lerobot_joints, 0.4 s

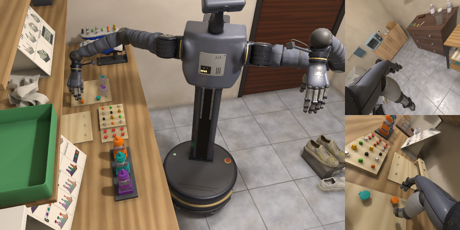R joints 107 130 -122 55 135 -67 -96, 64 -740 69, 4 1 -100, 99 13 4, 57, tips 15 11 124, 24 83 125, 6 83 126, -10 40 66, -21 39 60. L joints 113 79 -68 118 91 -98 39, 421 354 471, 0 0 -100, -100 0 0, 96, tips 15 12 123, 21 -106 124, 4 -106 125, -13 -107 122, -28 -104 102. Torso joints 740. Base. Camera 1352 -10 1184, -73 -10 -68, -15 99 1
{"right_j1.pos": 106.8, "right_j2.pos": 129.8, "right_j3.pos": -122.1, "right_j4.pos": 55.3, "right_j5.pos": 134.8, "right_j6.pos": -66.9, "right_j7.pos": -96.5, "right_grip.pos": 60, "right_thumb_x.pos": 15.1, "right_thumb_y.pos": 10.7, "right_thumb_z.pos": 124.2, "right_index_x.pos": 23.8, "right_index_y.pos": 82.9, "right_index_z.pos": 125.4, "right_middle_x.pos": 6.4, "right_middle_y.pos": 82.8, "right_middle_z.pos": 125.5, "right_ring_x.pos": -9.6, "right_ring_y.pos": 40.0, "right_ring_z.pos": 66.3, "right_little_x.pos": -21.0, "right_little_y.pos": 39.5, "right_little_z.pos": 59.9, "left_j1.pos": 112.6, "left_j2.pos": 79.0, "left_j3.pos": -67.9, "left_j4.pos": 118.1, "left_j5.pos": 91.4, "left_j6.pos": -98.3, "left_j7.pos": 38.7, "left_grip.pos": 100, "left_thumb_x.pos": 15.0, "left_thumb_y.pos": 12.0, "left_thumb_z.pos": 123.1, "left_index_x.pos": 21.1, "left_index_y.pos": -105.7, "left_index_z.pos": 124.2, "left_middle_x.pos": 4.0, "left_middle_y.pos": -106.2, "left_middle_z.pos": 125.3, "left_ring_x.pos": -12.5, "left_ring_y.pos": -106.9, "left_ring_z.pos": 121.5, "left_little_x.pos": -28.1, "left_little_y.pos": -104.4, "left_little_z.pos": 102.2, "t1.pos": 740.0, "forward.pos": 0.0, "left.pos": 0.0, "turn_left.pos": 0.0}

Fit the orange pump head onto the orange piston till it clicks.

{"right_j1.pos": 109.4, "right_j2.pos": 129.7, "right_j3.pos": -124.4, "right_j4.pos": 54.0, "right_j5.pos": 134.1, "right_j6.pos": -66.2, "right_j7.pos": -97.4, "right_grip.pos": 42, "right_thumb_x.pos": 15.1, "right_thumb_y.pos": 18.8, "right_thumb_z.pos": 124.2, "right_index_x.pos": 23.8, "right_index_y.pos": 76.9, "right_index_z.pos": 125.4, "right_middle_x.pos": 6.4, "right_middle_y.pos": 76.8, "right_middle_z.pos": 125.6, "right_ring_x.pos": -9.6, "right_ring_y.pos": 39.9, "right_ring_z.pos": 66.2, "right_little_x.pos": -20.8, "right_little_y.pos": 39.5, "right_little_z.pos": 60.0, "left_j1.pos": 112.6, "left_j2.pos": 79.0, "left_j3.pos": -67.9, "left_j4.pos": 118.1, "left_j5.pos": 91.4, "left_j6.pos": -98.3, "left_j7.pos": 38.7, "left_grip.pos": 100, "left_thumb_x.pos": 15.0, "left_thumb_y.pos": 12.0, "left_thumb_z.pos": 123.1, "left_index_x.pos": 21.1, "left_index_y.pos": -105.7, "left_index_z.pos": 124.2, "left_middle_x.pos": 4.0, "left_middle_y.pos": -106.2, "left_middle_z.pos": 125.3, "left_ring_x.pos": -12.5, "left_ring_y.pos": -106.9, "left_ring_z.pos": 121.5, "left_little_x.pos": -28.1, "left_little_y.pos": -104.4, "left_little_z.pos": 102.2, "t1.pos": 740.0, "forward.pos": 0.0, "left.pos": -0.1, "turn_left.pos": 0.0}
